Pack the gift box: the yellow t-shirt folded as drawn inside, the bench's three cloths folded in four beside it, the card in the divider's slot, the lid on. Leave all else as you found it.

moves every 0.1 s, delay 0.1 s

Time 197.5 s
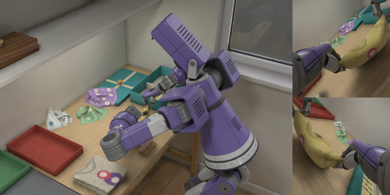C534 R505796670492600502403492523000t516539626i522553626m503546625r488547621e591743710 L471796617495600506561508421000t515463626i521447626m504450626r487453621e470739521

R479477509501501504500 L480477509503498502500
R480476509501501505500 L481476508503498503500e496488503
R482476509501501506500 L482476508504498504500
R482475509502502507500 L483475508506498505500
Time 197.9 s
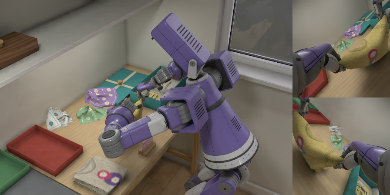C534 R495785674486599503404486524000t516539626i522553626m503546625r488547621e587741711 L461785621491599510563514424000t515463626i521447626m504450626r487453621e469735522

R483475508503502508500 L483475508506498506500
R483474508503502508500e493493502 L482474508506498506500
R483473509503502508500e492492502 L482473508506498506500
R482473509502503508500e491493501 L482473508507498506500
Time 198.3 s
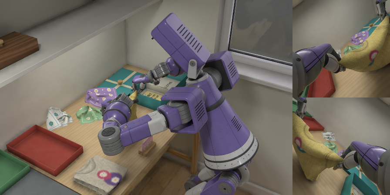C534 R487775678476597507407475526000t516539626i522553626m503546625r488547621e584739712 L454775625483597518564525427000t515463626i521447626m504450626r487453621e468732523

R482472509502503509500 L482472508507497506500
R482471509503502509500 L482471509507497506500
R483471510503502508500 L483472510506498506500
R483471509502502508500 L483471510506498506500
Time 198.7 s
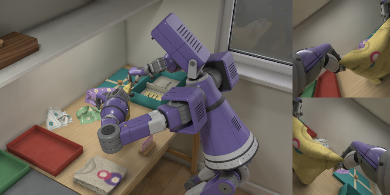C534 R479763682465593511411463528000t516539626i522553626m503546625r488547621e580736712 L446763629474593526564537433000t515463625i521447626m504450626r487453621e467730524

R484472508502502508500 L484471509506498505500e497492505
R486476508502502507500 L485475507505498505500e497492504
R489480507502502505500 L488480506504499504500
R492487504502501503500 L492487504503499503500
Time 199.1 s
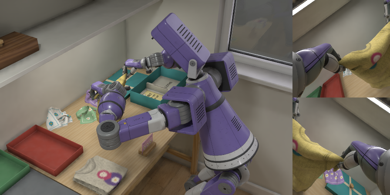C534 R473752685457589515416454529000t516539625i522553626m503546625r488547621e577734712 L439752632467589532563546437000t515463625i521447626m504450626r487453621e466727526

R496492502501500502500 L496492502
R499498501500500501500
hold
R500500500 L500500500
